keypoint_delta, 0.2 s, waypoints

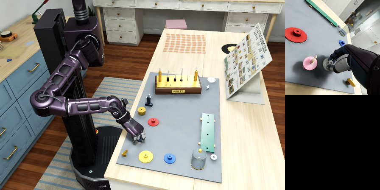R -58 797 665, 0 100 0, 88 0 -47, 10, tips 13 29 105, 20 51 105, 6 51 105, -8 33 51, -18 33 46. Base. Camera 1704, -3 64 77, 100 5 0

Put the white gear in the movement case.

R501494500509500495492500504t501513495i499494498m499494498r500500498l500501498 B500500500
